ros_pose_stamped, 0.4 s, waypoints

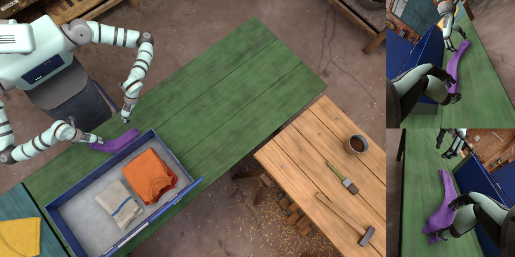R 489 -22 39, 0 0 -100, 75 67 0, 58, tips 13 4 104, 18 75 106, 3 75 105. L 499 180 77, 0 0 -100, -48 88 0, 24, tips 13 -21 104, 18 -58 106, 3 -58 105. Base. Camera 1084 81 1470, -23 21 -95, 63 77 2
right_pose: {position: {x: 0.4889, y: -0.0224, z: 0.0388}, orientation: {x: 0.409, y: 0.912, z: 0.002, w: 0.001}}
right_gripper: {position: 0.0585}
right_thumb: {thumb_x: 0.0126, thumb_y: 0.0036, thumb_z: 0.1043}
right_index: {index_x: 0.0175, index_y: 0.0746, index_z: 0.1056}
right_middle: {middle_x: 0.0033, middle_y: 0.0748, middle_z: 0.1053}
left_pose: {position: {x: 0.4989, y: 0.1798, z: 0.0771}, orientation: {x: -0.246, y: 0.969, z: 0.001, w: 0.001}}
left_gripper: {position: 0.0242}
left_thumb: {thumb_x: 0.0126, thumb_y: -0.0211, thumb_z: 0.1042}
left_index: {index_x: 0.0182, index_y: -0.0577, index_z: 0.1058}
left_middle: {middle_x: 0.0035, middle_y: -0.0581, middle_z: 0.1050}
base: {forward: 0.0000, left: 0.0000, turn_left: 0.000}

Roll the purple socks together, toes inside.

right_pose: {position: {x: 0.4920, y: -0.0192, z: 0.0158}, orientation: {x: 0.410, y: 0.912, z: 0.009, w: 0.004}}
right_gripper: {position: 0.0586}
right_thumb: {thumb_x: 0.0126, thumb_y: 0.0031, thumb_z: 0.1043}
right_index: {index_x: 0.0176, index_y: 0.0746, index_z: 0.1056}
right_middle: {middle_x: 0.0032, middle_y: 0.0749, middle_z: 0.1052}
left_gripper: {position: 0.0240}
left_thumb: {thumb_x: 0.0125, thumb_y: -0.0209, thumb_z: 0.1042}
left_index: {index_x: 0.0181, index_y: -0.0576, index_z: 0.1057}
left_middle: {middle_x: 0.0035, middle_y: -0.0582, middle_z: 0.1053}
base: {forward: 0.0000, left: 0.0001, turn_left: 0.000}
